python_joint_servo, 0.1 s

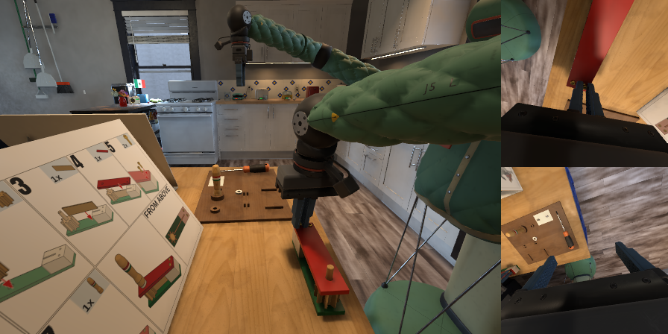R joints 125 42 -106 90 -65 98 -135, 802 -255 335, 0 0 -100, 0 -100 0, 110. L joints 126 58 -127 125 102 -67 163, 637 261 65, 7 -13 -99, 97 24 4, 8. Torso joints 476. Camera 714 663 327, 6 -94 -34, -100 -6 -1
right.servo_j([2.181, 0.741, -1.849, 1.564, -1.136, 1.717, -2.349])
right.gripper.move(0.110)
left.servo_j([2.206, 1.014, -2.217, 2.181, 1.787, -1.173, 2.846])
left.gripper.move(0.008)
torso.move(0.476)

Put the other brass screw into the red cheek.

left.servo_j([2.206, 1.013, -2.217, 2.182, 1.787, -1.172, 2.846])
left.gripper.move(0.018)
